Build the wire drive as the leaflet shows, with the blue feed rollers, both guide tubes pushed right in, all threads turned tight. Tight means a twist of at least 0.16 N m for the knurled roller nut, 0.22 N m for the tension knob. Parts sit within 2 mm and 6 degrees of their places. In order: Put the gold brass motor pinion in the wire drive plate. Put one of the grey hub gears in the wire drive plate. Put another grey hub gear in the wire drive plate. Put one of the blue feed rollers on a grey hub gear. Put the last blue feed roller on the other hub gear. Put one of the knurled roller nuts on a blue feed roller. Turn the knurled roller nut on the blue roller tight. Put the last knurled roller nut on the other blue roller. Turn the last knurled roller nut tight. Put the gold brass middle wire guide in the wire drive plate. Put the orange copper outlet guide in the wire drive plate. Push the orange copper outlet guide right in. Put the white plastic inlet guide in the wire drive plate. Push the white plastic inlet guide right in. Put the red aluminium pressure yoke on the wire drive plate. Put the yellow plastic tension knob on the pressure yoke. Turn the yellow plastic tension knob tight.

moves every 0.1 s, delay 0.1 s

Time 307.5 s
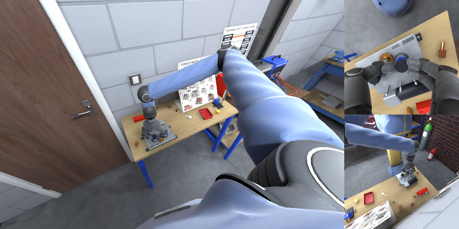C546 R468685374500600500400500502027t500474658i515520660m485524661e565560398

R500495499i500497499
R500487498
R499480499500499500500t500495500i500508498m500506499e502487500
R499476502500497500500t500494500i500511498m500507499
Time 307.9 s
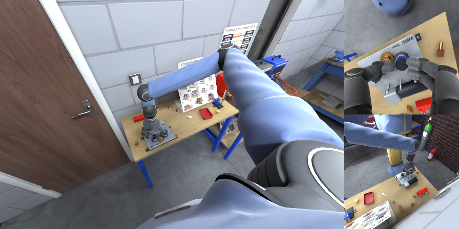C546 R468682374500600500400500502026t500473658i515520660m485524661e565558398

R498478506500493500500i500511500
R497486513500487500500i500506501e497472500
R495493521500480500500i500502501e494475500
R493498528500473500500e496487500
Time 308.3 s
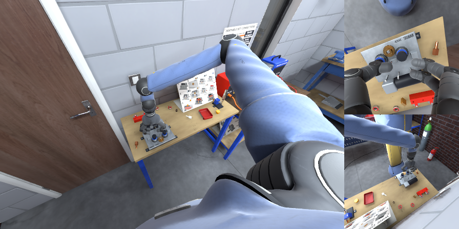C546 R467674379500600500401500487041t500468658i515531659m485531660e565549398

R493502532500469500500m500499500e496495500
R493503535500466500500e493496500
R493503536500465500500e496502501
R493503537501464500500e495502501
